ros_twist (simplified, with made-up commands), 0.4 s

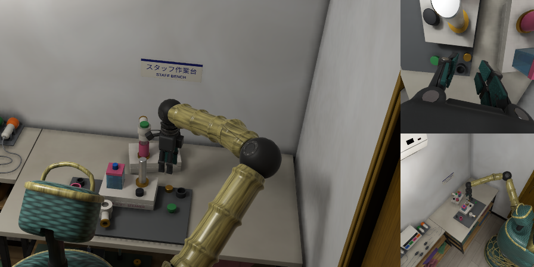R 781 -233 140, 1 0 -100, 97 -24 1, 47. Camera -860 -257 1481, 81 -4 -59, 0 -100 7

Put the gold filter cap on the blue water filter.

twist: {linear: {x: 0.004, y: -0.021, z: -0.151}, angular: {x: 0.00, y: 0.01, z: 0.00}}
gripper: {position: 0.047}
